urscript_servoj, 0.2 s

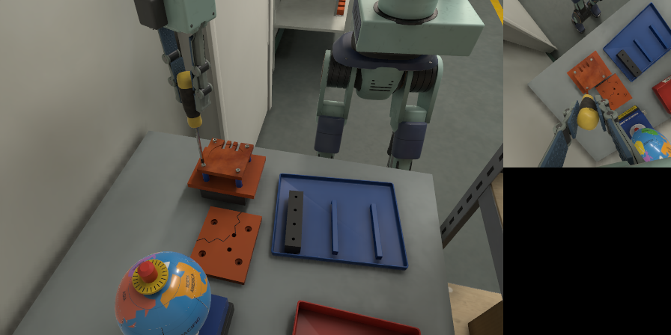R joints 74 57 67 67 -51 84 -169, 474 -413 269, 1 -1 -100, 46 89 0, 32. Torso joints 397. Base. Camera 902 -241 589, -65 -12 -75, -14 99 -3
servoj([1.2999, 0.9868, 1.1653, 1.1756, -0.8844, 1.4709, -2.9427])
rq_move(197)
set_torso([0.397])
set_base([0.000, 0.000, 0.0000])

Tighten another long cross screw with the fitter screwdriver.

servoj([1.3040, 0.9883, 1.1629, 1.1874, -0.8859, 1.4611, -2.9397])
rq_move(212)
